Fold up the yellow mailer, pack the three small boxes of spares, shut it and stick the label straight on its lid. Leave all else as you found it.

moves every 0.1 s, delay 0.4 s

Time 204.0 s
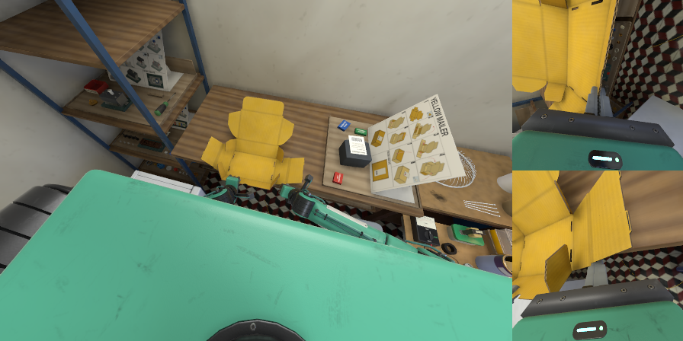C561 R536687337486573567594531485000e618631248 L480683340517569570483572433003e390637255 E515561

R480496505
R490497502
hold
hold
hold
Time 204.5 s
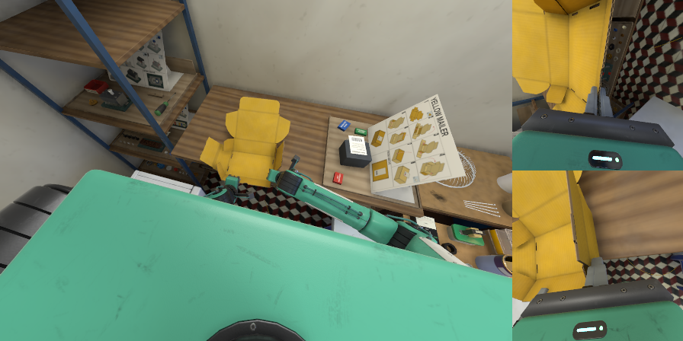C561 R523677344489583555595525481000e607630265 L480683340518568571484573434003e390637255 E515561

L502502496
R500497499
R506492493
R515485484502500501500
R520481474504500501500
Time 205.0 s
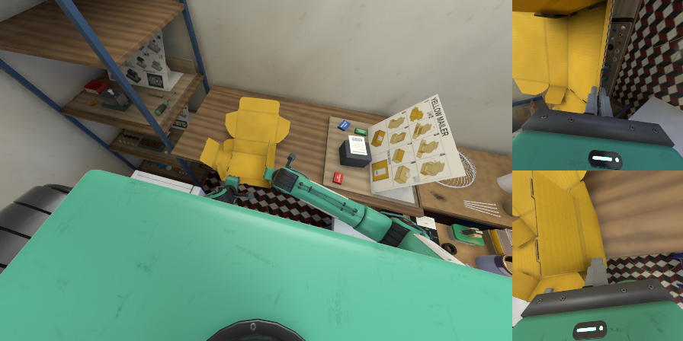C561 R521677344489584554595525481000e605630267 L480683340518569570484573433003e390637255 E515561

R520480468504500501512e528493476
R518479474
R516481485500500499514
R512488509497501496500 L501500504495500503500
R509494534494502494509 L502499509490500504500
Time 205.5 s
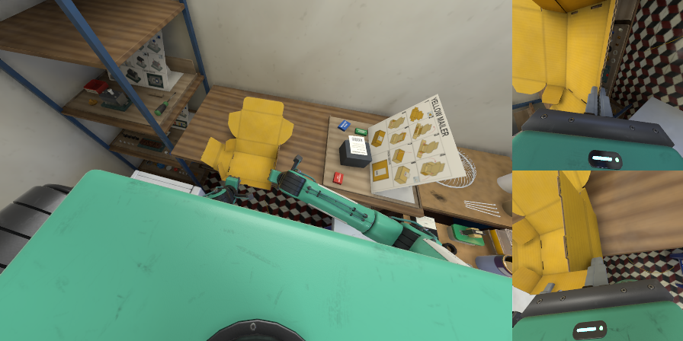C561 R526672338488582556595527482000e612629261 L481684339520570569482572433003e389636255 E515561

R507497548493502494500e485489541 L502498514486500505500
R506498549492501494509e484486542 L503497515484500505500
R506497548493501494500e481486540 L504496514483500506500
R506496547493502494508e478486538 L504496513483500506500
R506496545493502494500e476485537 L503497514483500506500
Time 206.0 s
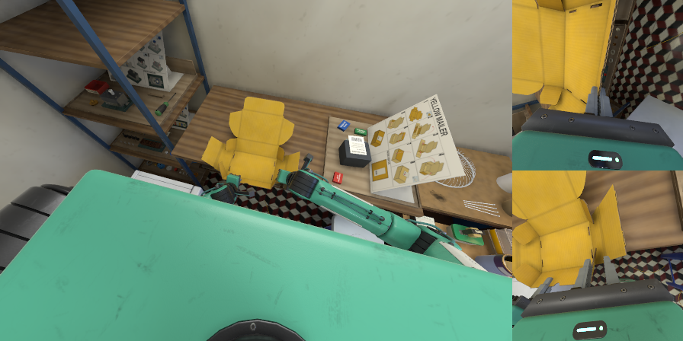C561 R533665339492584554595522480024e617625263 L481683341519574564481567428003e390637261 E515561

R506497544493501494505e475484535 L503497514483499506500
R505497539494501495500e477485530 L504497514483499506500
R504497530496501496500 L504498514483500506500
R503498516498501497500 L504498514483500506500
R502498505 L504498513484499506500
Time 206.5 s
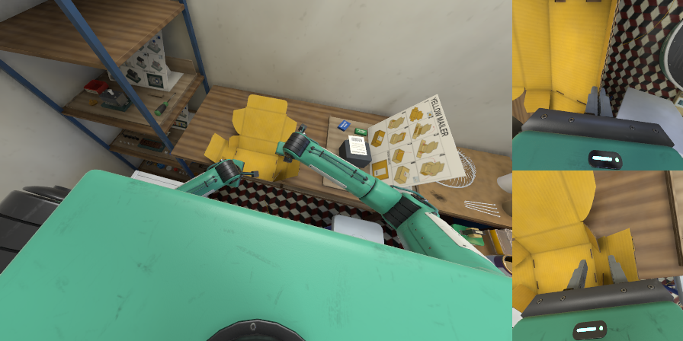C561 R537664365503591542596508475041e606618283 L483682348513591539476541412003e397638277 E515561

L504498511486499506500
L503499508489500505500
L502499504494500503500
hold
hold
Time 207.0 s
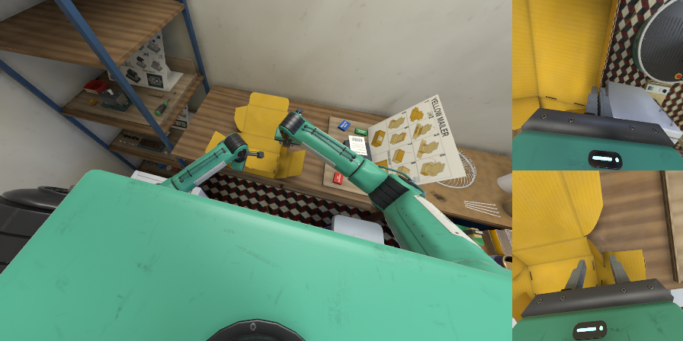C561 R539663378510593535596500473046e598612293 L486681356505599509473510404003e410638293 E515561

hold
hold
R501507505495500502500
R501514511491500503500 L499500499499500502500
R501520513491500502500
R501524511494500502489
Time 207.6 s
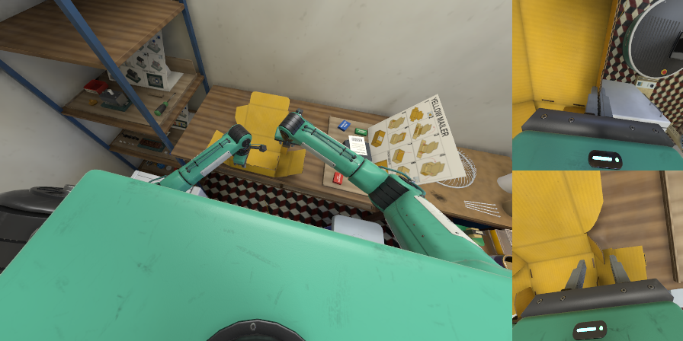C561 R539663378510593535596500473046e598613293 L487681358502600499473500404002e415637299 E515561

R500521507497500501500 L500500499
R497516504499500500476
R490507502
R486501501
R490498500
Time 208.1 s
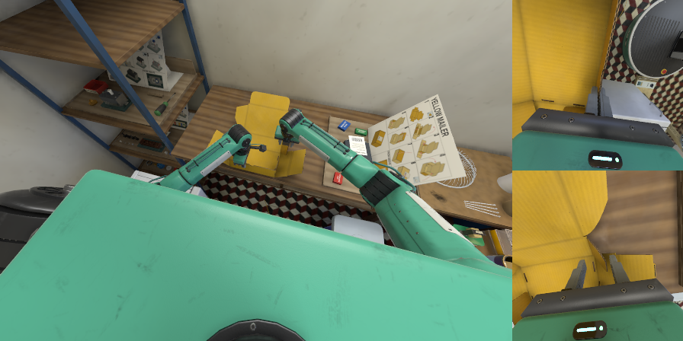C561 R539671383507597524596500473036e591612296 L486681358502600499473499404003e415637299 E515561

hold
R501498499
R501498499500500500488
hold
hold
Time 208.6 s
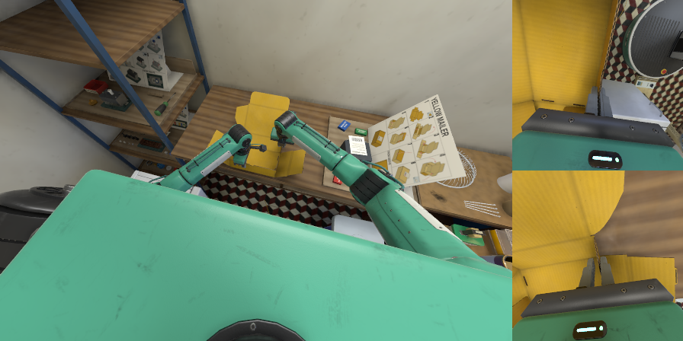C561 R535676385507597523596500473012e585613298 L487681358501600499473499404003e415637299 E515561

hold
R500499499501500501500
R499499497505500500500
R498499494510500498500e511505492
R498499492514500497500
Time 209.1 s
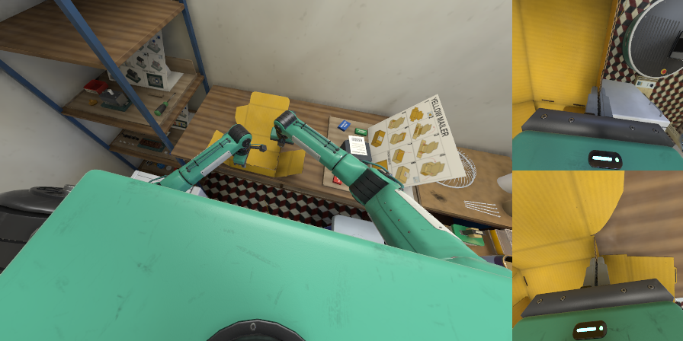C561 R535675385507597523596499473002e585613298 L486681358501600499473499404002e415637299 E515561

R498499491516500496500
R499500490517500496500
R498500490517500496500
R498500491517500496500
R498500491517500496500
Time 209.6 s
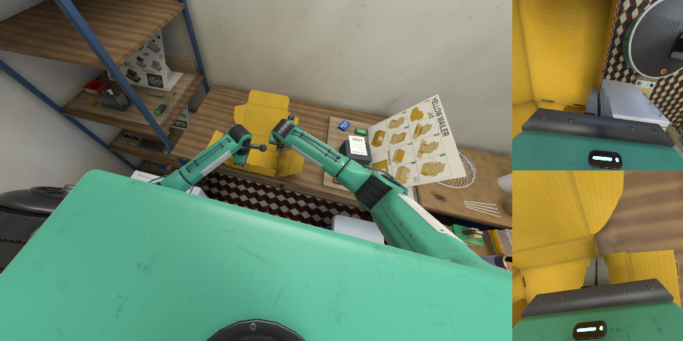C561 R534676383511592538596500473002e589615295 L486681358501600499473499404003e415637299 E515561

R498501491518500496500
R498501491518500496500e502510488
R498502491517500496500e500509489
R498502492517500496500e498510489
R498502493515500497500
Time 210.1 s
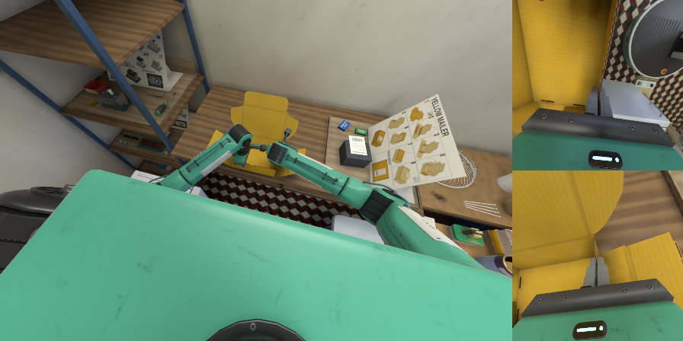C561 R533677378518575564596500473002e594621286 L487681358501600499473499404003e415637299 E515561

R499502494512500497500
R499502496507499498500
R500503497504499499500
R500501499502500500500
hold
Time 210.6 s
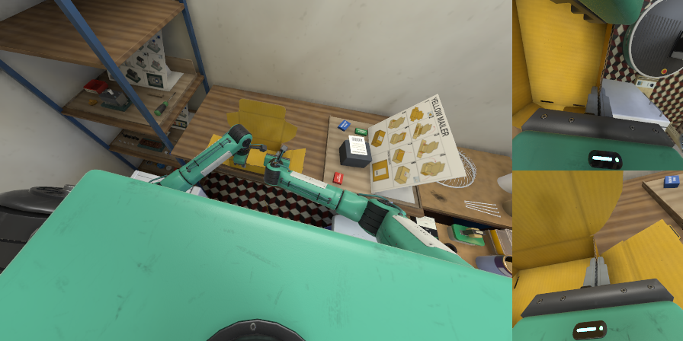C561 R531679374523553582596500473002e593627280 L486680358501600499473500404003e415637299 E515561

hold
hold
R500501499
R500503499 L500499499500500500512
R500503499
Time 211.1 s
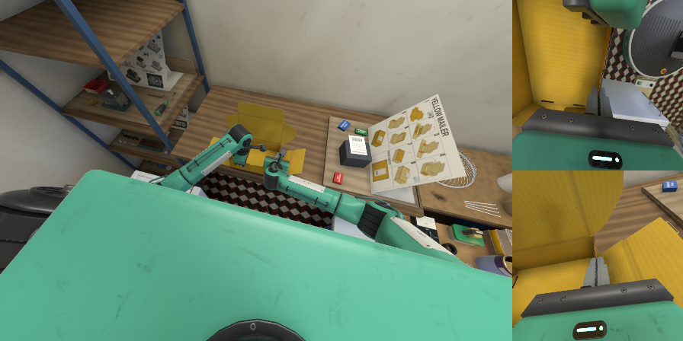C561 R531680374524549584596500473002e592628279 L486681358500600499474499404003e415637299 E515561

hold
hold
L500497499
L500484499
L499471500499499499500
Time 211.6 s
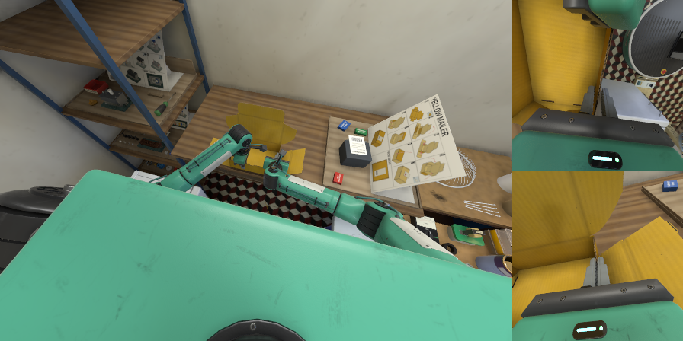C561 R531681374524549584596500473002e592629279 L486681359501600499474499404015e415637299 E515561

L493472500498493496500
L486481499496488493500
L483490498495486492500
L482495498495485492500
L483498498495484492500
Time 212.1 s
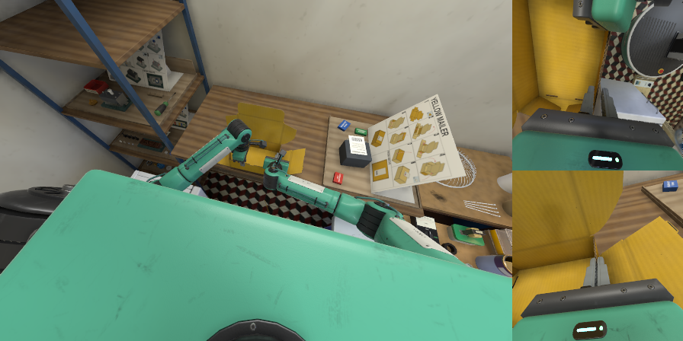C561 R531681374524549584596500473002e592629279 L486673359502600498475498403015e415636301 E515561

L484498499496485491500
L484498499496485491500
L483498499495484491500
L483498499495485492500
L483498499496485492500
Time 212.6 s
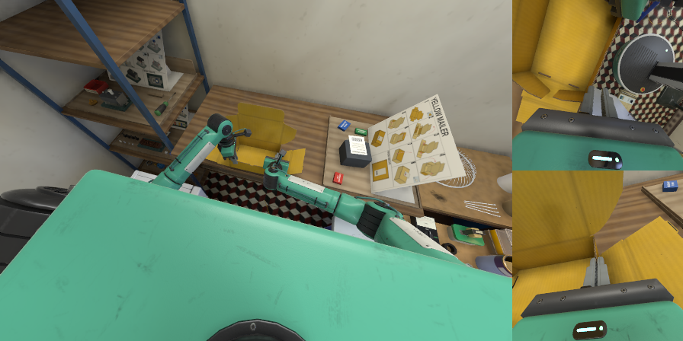C561 R531681374524549584596499473002e592629279 L477669358519598492502491400015e409638294 E515561

L484498499496485491500
L484499499495485491500
L484500501495485491500e502505483
L484502501495485492500
L484503501496485492500
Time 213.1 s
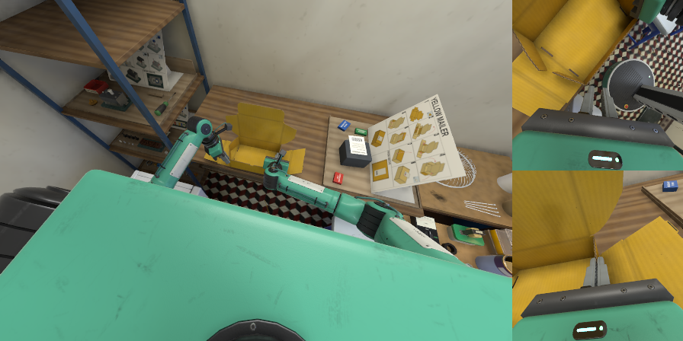C561 R531681374524549584596499473002e592629279 L467668358537592492528481406015e404640284 E515561

L485503502496485491500
L485504503495485491500
L485505504495484492500
L485506504495484492500
L486506504496485491500
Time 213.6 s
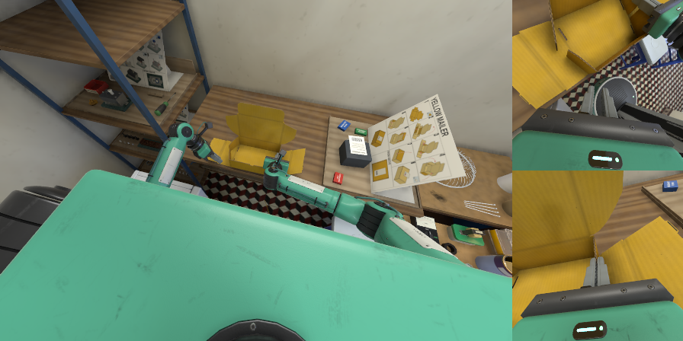C561 R531681374524549584596499473002e592629279 L458669359554584497548466419015e404642274 E515561

L486507504496485491500
L485507505496485492500
L485507505496485492500
L485507505495485491500e512504492
L484507505495485491500e512504493
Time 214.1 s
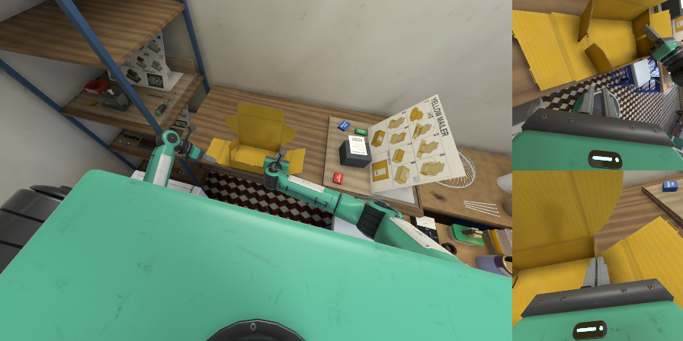C561 R531681374524549584596499473002e592629279 L450673362567574507562450439015e406644266 E515561

L484507505496485492500e511504494
L484507504496485492500
L486506504496485492497
L488505504496488494500
L490504503497491495500
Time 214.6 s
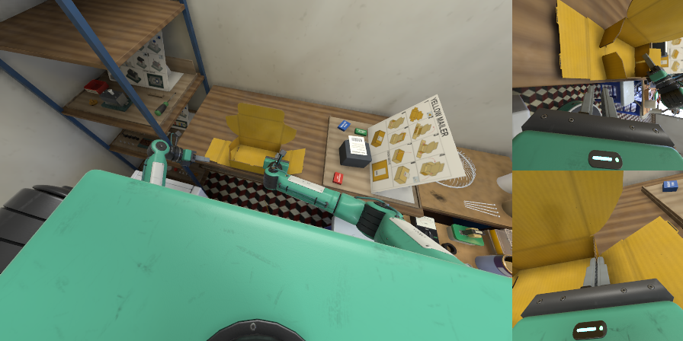C561 R531681374524549584596499473002e592629279 L441677365574563521566435463015e411646261 E515561

L495501502499495497500
L499500500
hold
hold
hold
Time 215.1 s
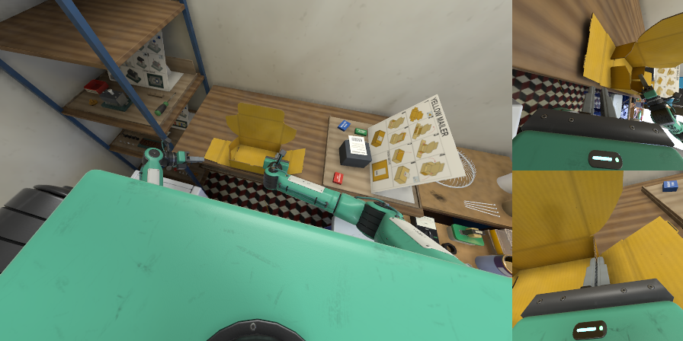C561 R531681374524549584596499473002e592629279 L434680367576556534563425482012e415648259 E515561

hold
L501498499
hold
L501499499
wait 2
L508496505501499505489
L515494511503499510500
L520492516505499513500
L523491518505499515500
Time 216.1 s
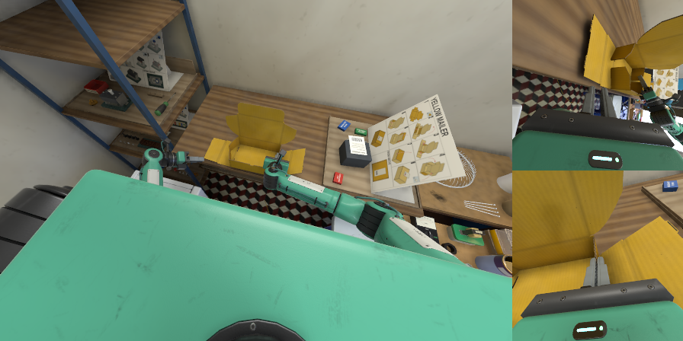C561 R531681374524549584596499473002e592629279 L434680367576556534563425482012e416648258 E515561

L524490520505498516500
L524490520506498516500
L524490519506499517500e515502513
L524489519506499517500
L524489520506498516500
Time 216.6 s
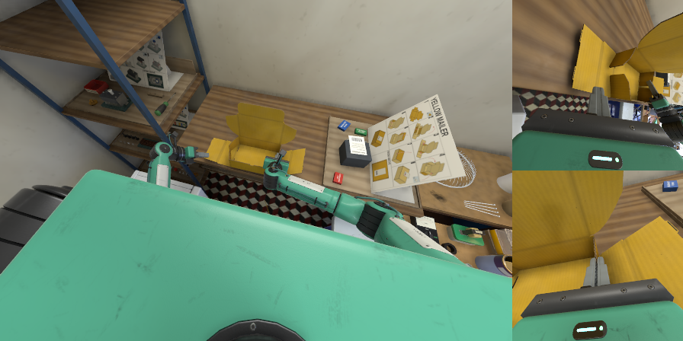C561 R531681374524549584596500473002e592629279 L442678374564566539576439479000e418648260 E515561

L523492519506498516500
L521508512504499512500
L519524504502500507500
L516527500
L513521497
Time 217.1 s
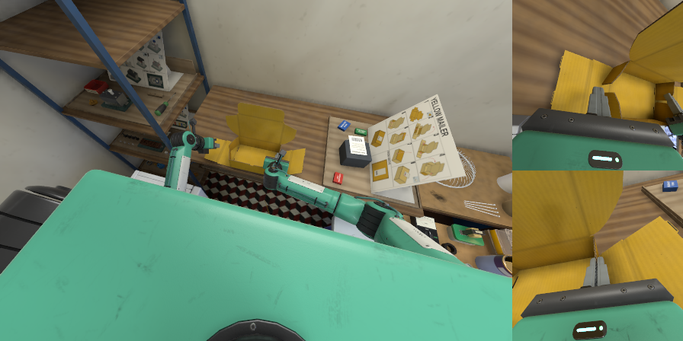C561 R531681374524549584596500473002e592629279 L455673385540578548591467477000e426649267 E515561

L514512495
L515504495
L516501495
L517500495
L517499495
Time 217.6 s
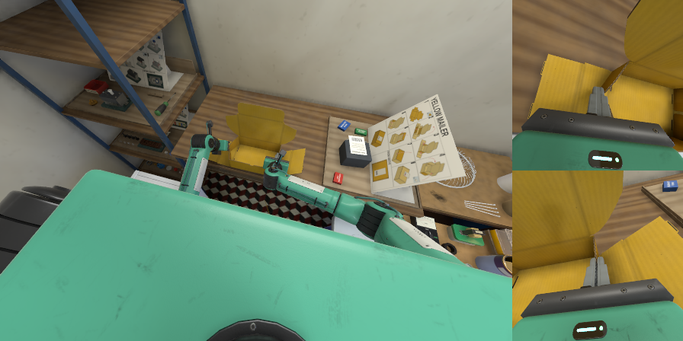C561 R531681374524549584596499473002e592629279 L464682388530580551595480476000e432650268 E515561

L515499496
L510500497
hold
hold
L500499499
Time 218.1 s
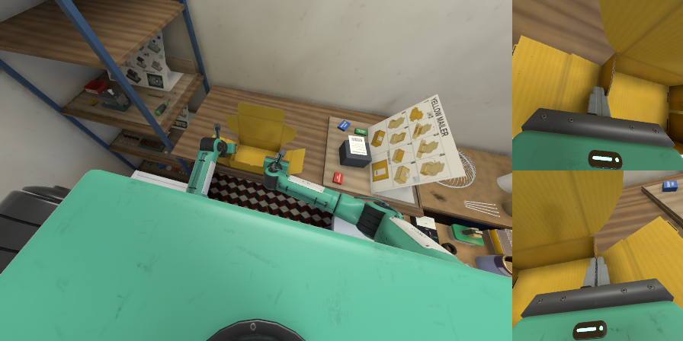C561 R531681374524549584596500473002e592629279 L472683386530580552595479476000e437651267 E515561

L499499499
L495497501
L490496501
L488493500
L488489496
L489480489e496501493
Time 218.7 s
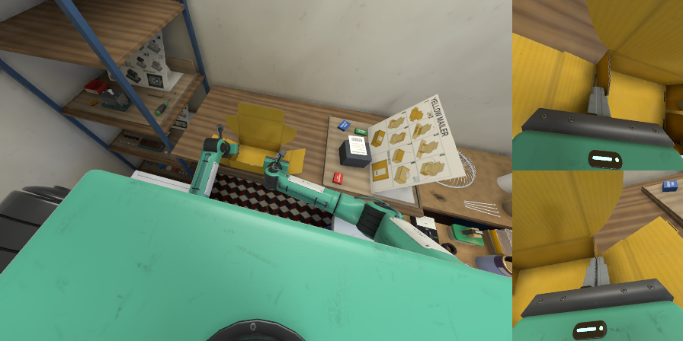C561 R531681374524549584596500473002e592629279 L475683385530580552595479476000e438651266 E515561

L487471482500500500510
L484467475499500497508
L479470472498500494500
L476484473496500489500
L475498475495501484500
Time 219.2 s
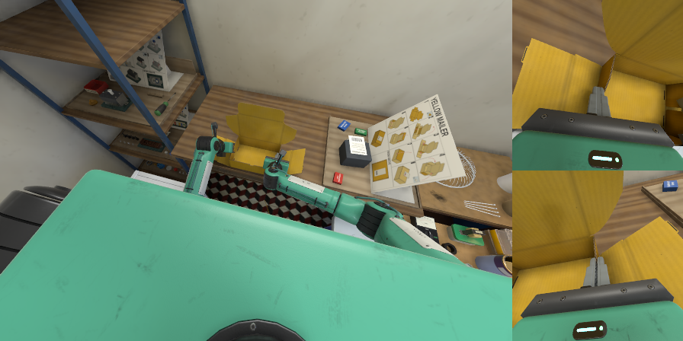C561 R531681374524549584596500473002e592629279 L469678383530580551595479476000e435651265 E515561

L474505478494501482500
L474506481494501482506
L473508486494501482500
L474511491495501482500e491498498
L474514496495500482500
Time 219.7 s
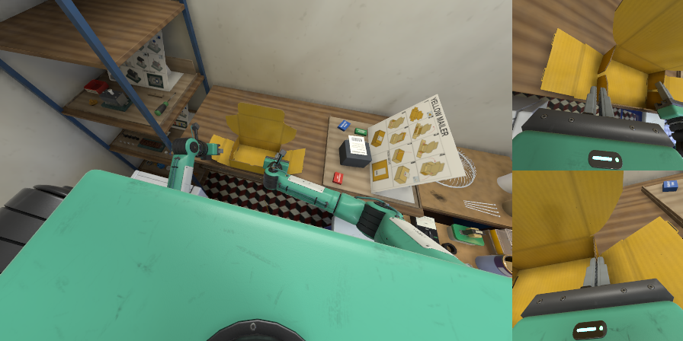C561 R531681374524549584596500473002e592629279 L457667370543577547590464477006e426650255 E515561

L476515500495500483500
L479513502495501485500
L484510502496501489500
L492505501498500494500
hold
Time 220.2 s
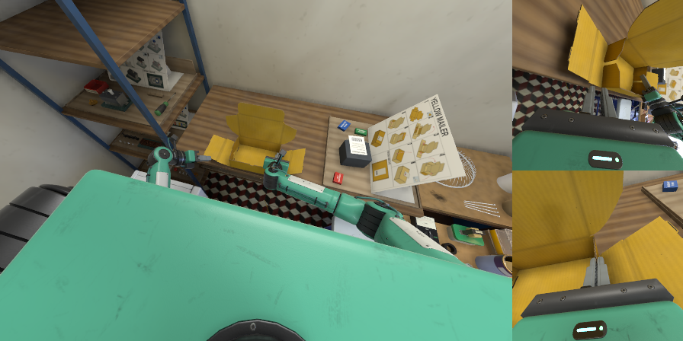C561 R531681374524549584596499473002e592629279 L443673364567563539572434482012e420649251 E515561

hold
L501499499
L499501500500500501488
L492506502501500506500
L486512504503500511500
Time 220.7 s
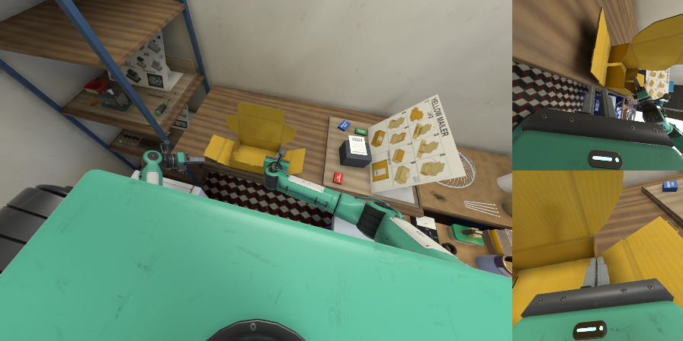C561 R531681374524549584596499473002e592629279 L436678365578552535559421485012e417648255 E515561

L483517511504500513500
L484518519503500513500
L494512529502500509500
L505507535
L511503538
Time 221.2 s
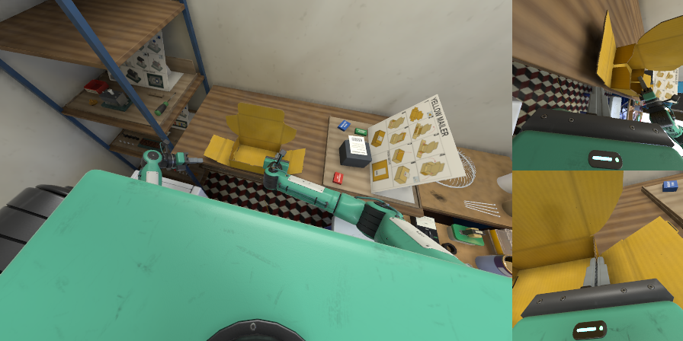C561 R531681374524549584596499473002e592629279 L433681366573557536566426484000e415648256 E515561

L513501537
L514500534e511496535
L514498529
L515495517
L515491505
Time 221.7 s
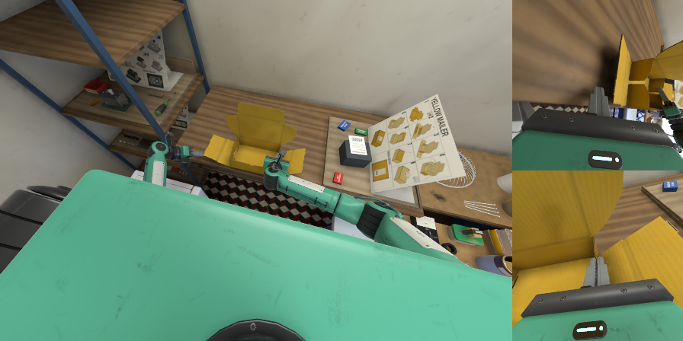C561 R531681374524549584596499473002e592629279 L431687382566565538574436481000e414646270 E515561

L514482498500499499500
L513473496499500497500
L515468495499500496500
L519465495499500496512
L525467493499500495500
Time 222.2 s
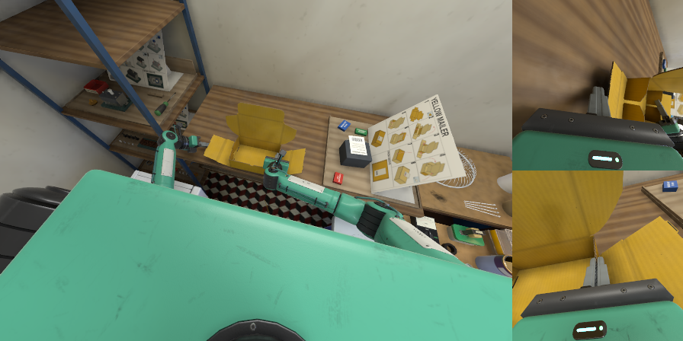C561 R531681374524549584596499473002e592629279 L439686394566565538574436481000e418645281 E515561

L530472492499500495500
L534477491499500495500
L536481491499500495500e521504497
L537487491499500495500e523504496
L536491491499500495521e521504495
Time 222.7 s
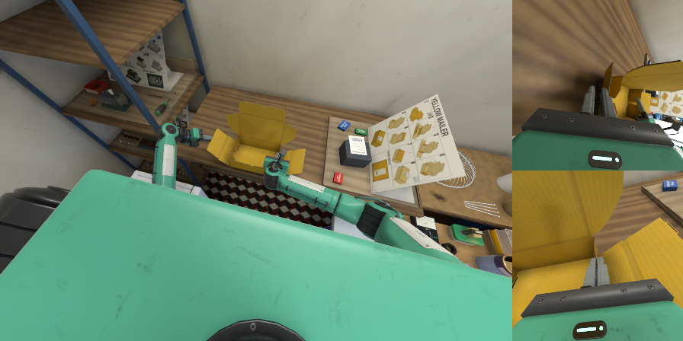C561 R531680374524549584596500473002e592629279 L448670392570561537570431483012e420646280 E515561

L528498492e516503495
L520504494500501500540
L517509495501501503525
L515514496502500505524
L512518496502500507500
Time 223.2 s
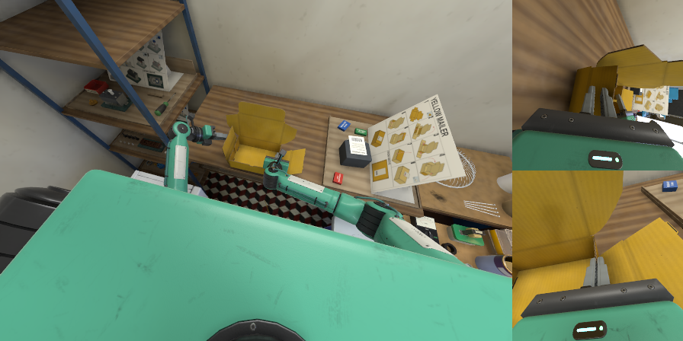C561 R531680374524549584596500473002e592629279 L466661388575556536564424485013e430649276 E515561

L511520496503500510503
L509523497503500514500
L508522497504500516492
L505519498505500518500
L503517498505500519489
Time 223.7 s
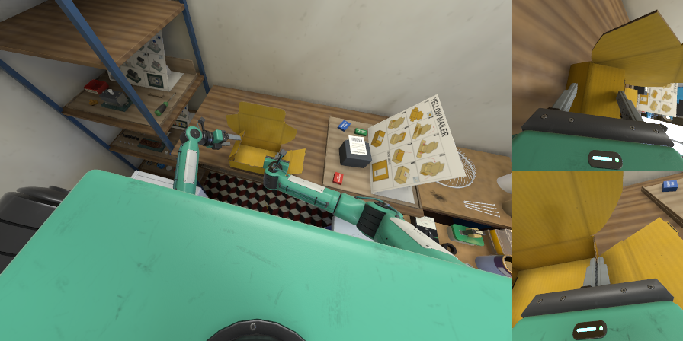C561 R531680374524549584596500473002e592629279 L475667385572559537568429483077e435650273 E515561

L500514499506500519500
L499512499506499518488
L497511500506499518500e507501496
L498510500506500517490e508501496
L495509501506500517487
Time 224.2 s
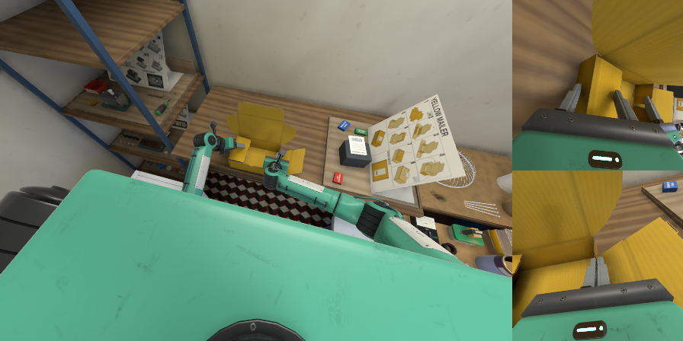C561 R531680374524549584596499473002e592629279 L478678385551575542586453479061e436650270 E515561

L494507501506500517490
L492504502504499514484
L490501502503499511483
L492500502
L492500502500499502490
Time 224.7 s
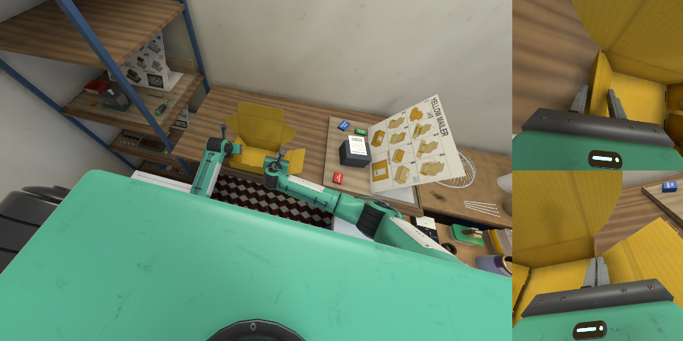C561 R531680374524549584596499473002e592629279 L477683385525581552596487476037e438651267 E515561

R501503498 L495499501499499501492
L496498501499499501493
L498498500500499501495
L498498500500498501495
hold
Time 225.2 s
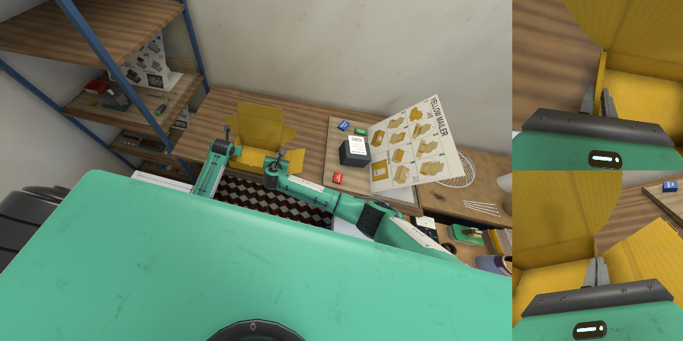C561 R531680375524549584596499473002e592629280 L474684386515581556597500475014e437651267 E515561

L498499500500499500500
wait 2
L498499501500499500507
L499500500
L499504499501499503500
L500509498501499506500
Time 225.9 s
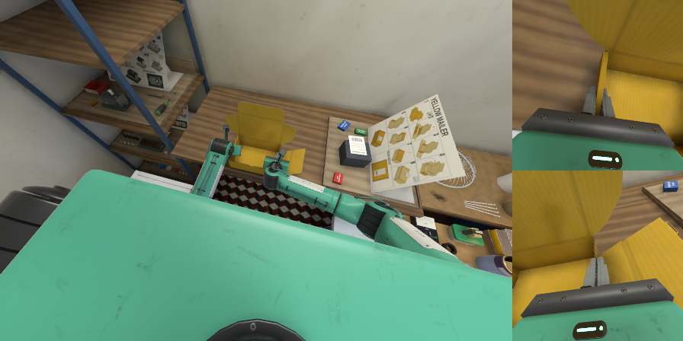C561 R531680374523549584596500474002e592629279 L473683386514582556597500475009e437651267 E515561

L500513498501499506507
L500518498501499505507
L500520498500499504507
L500520498499499503507
L501518498500499503507
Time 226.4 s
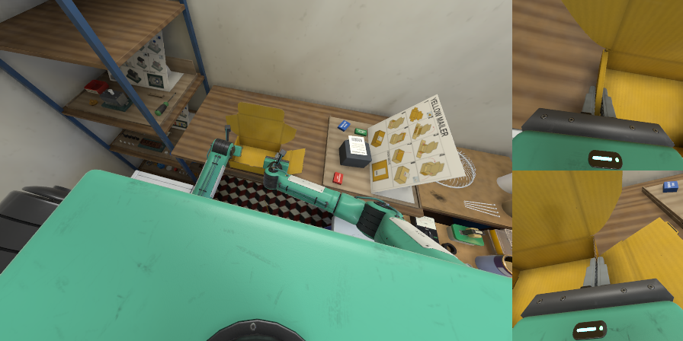C561 R531681375523549584596499473002e592629280 L474684386511581557597504475011e438651267 E515561

L501518498
L501517499
hold
hold
R501503498501500501516 L502513499502498500490
